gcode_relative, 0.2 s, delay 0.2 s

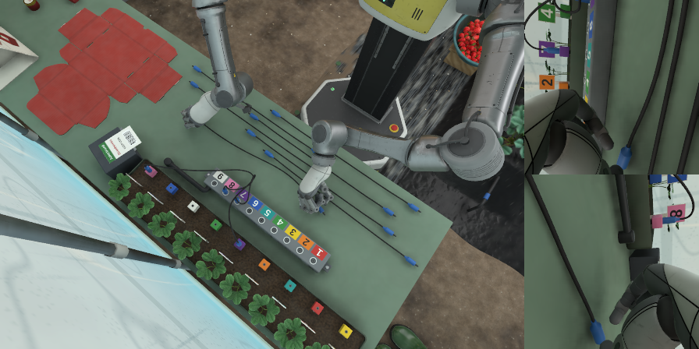R 672 -367 843, 0 -71 -71, 100 0 0, 10, tips 17 32 122, 18 70 124, 7 47 80, -11 43 71. L 664 161 842, 18 68 -71, -96 26 1, 10, tips 17 -32 122, 18 -70 124, 7 -47 80, -11 -44 71. Base. Camera 932 191 1817, -23 -23 -95, -63 78 -3

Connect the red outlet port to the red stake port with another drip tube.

T1 G91 G1 X-0.4 Y0.8 Z-6.1 A0.0 B0.0 C0.0 S10.3
T2 G91 G1 X0.0 Y0.3 Z-5.4 A0.0 B0.0 C0.0 S10.7
